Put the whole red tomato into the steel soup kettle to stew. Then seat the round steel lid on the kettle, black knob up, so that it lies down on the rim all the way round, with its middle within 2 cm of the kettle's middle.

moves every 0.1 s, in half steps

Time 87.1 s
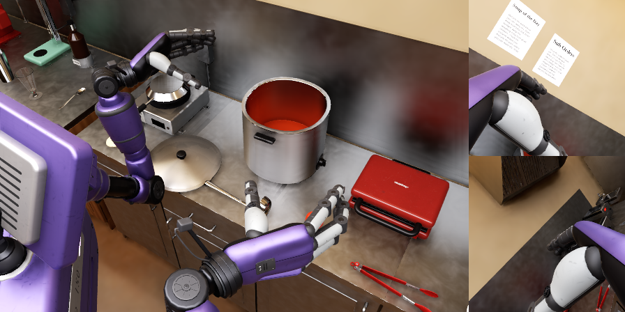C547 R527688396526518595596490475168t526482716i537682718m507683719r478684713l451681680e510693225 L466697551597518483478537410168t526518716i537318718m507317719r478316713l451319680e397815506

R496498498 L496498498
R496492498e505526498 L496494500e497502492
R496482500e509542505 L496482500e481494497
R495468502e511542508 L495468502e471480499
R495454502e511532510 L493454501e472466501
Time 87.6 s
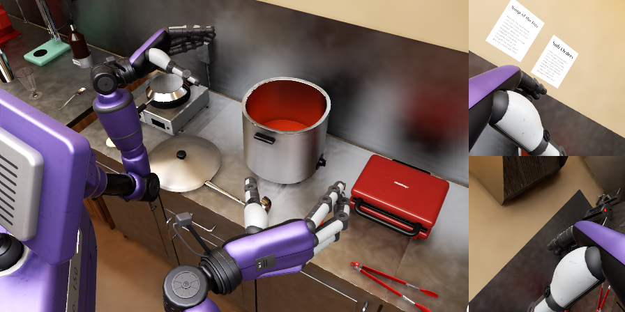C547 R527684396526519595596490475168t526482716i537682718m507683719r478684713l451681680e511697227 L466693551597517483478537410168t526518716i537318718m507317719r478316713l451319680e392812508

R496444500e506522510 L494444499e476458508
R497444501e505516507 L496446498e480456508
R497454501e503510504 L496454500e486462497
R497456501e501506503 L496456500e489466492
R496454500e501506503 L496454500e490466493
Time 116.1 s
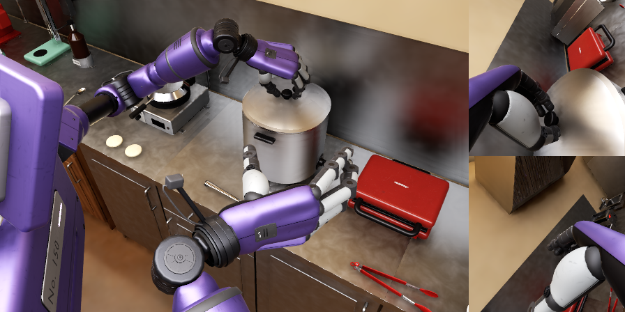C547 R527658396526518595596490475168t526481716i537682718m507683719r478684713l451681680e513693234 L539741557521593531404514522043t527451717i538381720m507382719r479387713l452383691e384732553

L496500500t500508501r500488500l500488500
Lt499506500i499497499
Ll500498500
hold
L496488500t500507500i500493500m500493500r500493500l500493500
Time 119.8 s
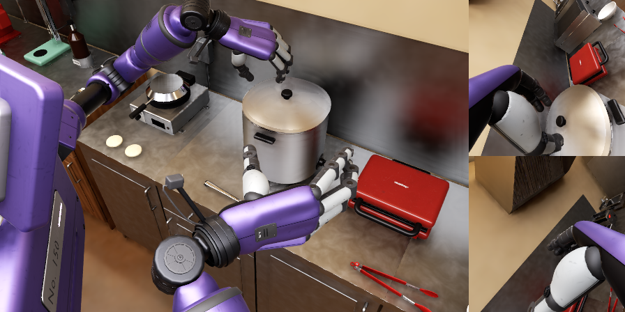C547 R528658396526518595596490475168t526481716i537682718m507683719r478684713l451681680e513693234 L518712544521593531404514522077t526469717i537366719m507366719r478365713l451362691e378720559

done
